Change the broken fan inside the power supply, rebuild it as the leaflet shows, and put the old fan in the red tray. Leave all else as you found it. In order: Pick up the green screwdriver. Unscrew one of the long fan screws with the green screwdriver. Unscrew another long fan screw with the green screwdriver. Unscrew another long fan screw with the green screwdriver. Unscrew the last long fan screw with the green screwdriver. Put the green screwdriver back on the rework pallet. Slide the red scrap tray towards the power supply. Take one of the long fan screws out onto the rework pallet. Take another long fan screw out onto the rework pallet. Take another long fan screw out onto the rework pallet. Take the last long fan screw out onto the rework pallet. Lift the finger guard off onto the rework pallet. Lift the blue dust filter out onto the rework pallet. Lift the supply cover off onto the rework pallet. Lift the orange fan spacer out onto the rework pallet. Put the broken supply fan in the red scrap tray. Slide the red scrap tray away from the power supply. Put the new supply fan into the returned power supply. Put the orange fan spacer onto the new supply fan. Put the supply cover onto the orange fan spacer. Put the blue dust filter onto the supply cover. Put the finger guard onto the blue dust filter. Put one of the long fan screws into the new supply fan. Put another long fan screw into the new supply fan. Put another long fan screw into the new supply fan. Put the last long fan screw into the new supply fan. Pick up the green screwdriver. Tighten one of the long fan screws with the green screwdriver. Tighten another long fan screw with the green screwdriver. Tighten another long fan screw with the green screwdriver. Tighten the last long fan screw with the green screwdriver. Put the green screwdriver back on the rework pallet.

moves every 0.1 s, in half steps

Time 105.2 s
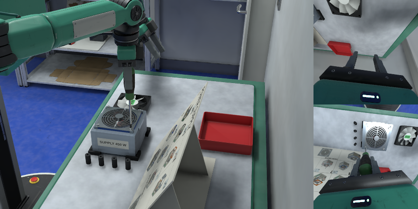C531 R481632502500600501500499600029e416573435 L505647591555582483530500595050e469593693

R496494498500584500500e498482504
R496496500500602500500
R497498501501608498500
R498498499501608498500e501484507
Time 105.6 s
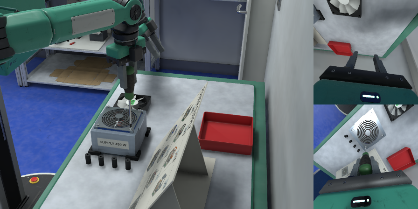C531 R481632502501600500570500571029e416570436 L505647591555582483530500595050e469593693

R498498499502606501500
R496496498502606501500
R496498500500608500500e501484507
R496498500500608500500
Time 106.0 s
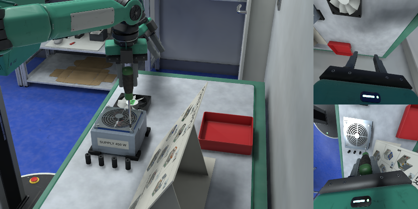C531 R480632502500600500600500508029e415566437 L505647591555582483530500595050e469593693

R497498501501608498500e499482506
R497498501503608499500
R496496500502606501500
R496498500500606500500e500480509
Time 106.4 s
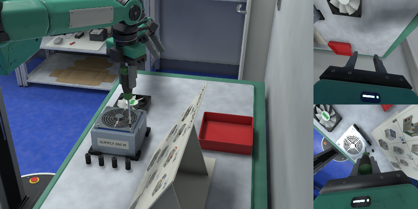C531 R480632502500600501574500433029e414562437 L505647591555582483530500595050e469593693

R497498501500608500500
R497496503500608500500
R497498501500606500500e501478512
R499498502500606500500
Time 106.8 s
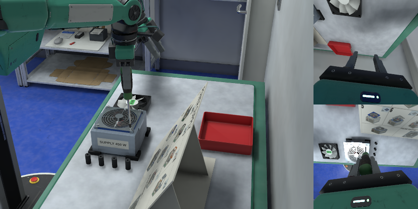C531 R480632502500600500491500400029e414557440 L505647591555582483530500595050e469593693

R499498502502608501500
R497498501503608499500e501478513
R497498501500606500500
R497496501500608500500
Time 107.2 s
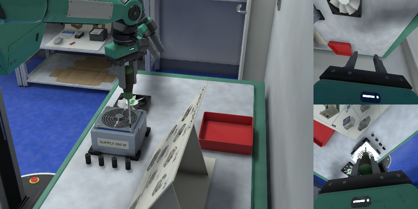C531 R480632503500600501427500431029e413552442 L505647591555582483530500595050e469593693

R499498502500606500500e503474519
R499498502500606500500
R500498500500600500500
R498504499500562500500
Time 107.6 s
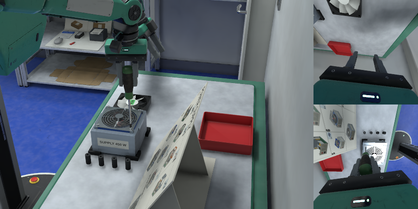C531 R480632503500600500400500509029e413546446 L505647591555582483530500595050e469593693

R496508498500514500500
R496508498500458500500
R496504498500414500500e506524487
R496504498500396500500
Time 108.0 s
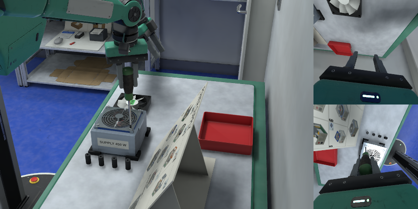C531 R480633503500600500405500470029e413549444 L505647591555582483530500595050e469593693

R496504498500392500500
R496504498500390500500
R498504499500390500500e507528490
R498504499500392500500
